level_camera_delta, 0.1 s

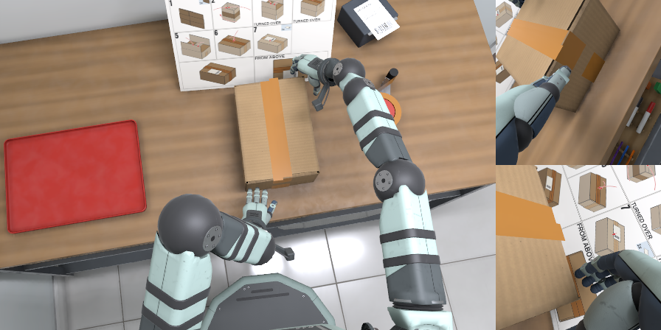R 157 1118 524, 0 100 0, -66 0 75, 70, tips 12 -2 104, 18 81 106, 3 80 105, -10 81 102. L 31 1124 148, -2 98 -17, -10 -17 -98, 24, tips 46 -87 63, 22 -120 81, 3 -127 89, -14 -120 84. Base. Camera 1222, 1 97 26, 100 -1 0

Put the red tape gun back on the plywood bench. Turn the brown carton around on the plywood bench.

R495517496500500500499t500500500i501500500m500500500r500500500 L498517506500500500501t499500500i500500501m500498497r500498497 B500500500
